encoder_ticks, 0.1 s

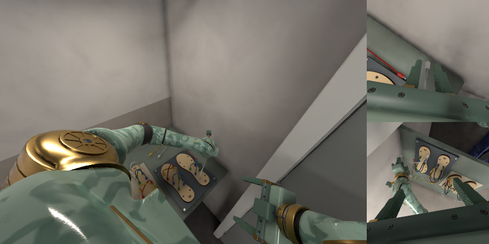R joints 75 32 -90 134 71 -68 7, 310 37 306, 18 63 -76, -83 -32 -46, 100. L joints 46 42 -74 90 41 -75 -78, 529 288 97, 54 20 -81, 34 -94 -1, 26. Torso joints 462. Base. Head 46 39. Camera 91 62 707, 54 56 -63, 72 -70 0
2903,2409,1022,3571,2854,1273,2126,100,2570,2528,1211,3068,2509,1190,1158,26,462,0,0,2048,2569,2492

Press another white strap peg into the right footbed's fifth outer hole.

2903,2409,1022,3570,2855,1274,2125,100,2562,2506,1203,3022,2483,1227,1150,26,462,0,0,2048,2568,2492
